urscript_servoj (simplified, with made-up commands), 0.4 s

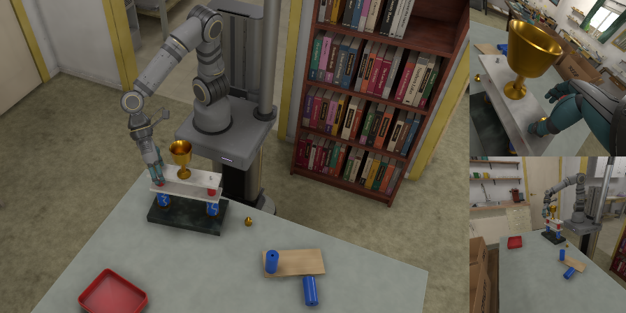R joints -67 5 -84 119 52 55 -73, 434 22 1010, -12 19 -97, 84 54 0, 55, tips 15 5 105, 18 73 106, 3 73 105. Torso joints 530. Base. Camera 1100 560 1954, -63 -28 -73, -41 91 0
servoj([-1.1717, 0.0872, -1.4620, 2.0704, 0.9017, 0.9540, -1.2789])
rq_move(80)
set_thumb([0.015, 0.005, 0.105])
set_index([0.018, 0.073, 0.106])
set_middle([0.003, 0.073, 0.105])
set_torso([0.530])
set_base([0.000, 0.000, 0.0000])

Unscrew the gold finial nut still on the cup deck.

servoj([-0.9873, 0.1777, -1.3849, 2.0361, 0.9779, 1.0601, -1.3757])
set_thumb([0.011, 0.006, 0.104])
set_base([0.000, 0.000, -0.0001])
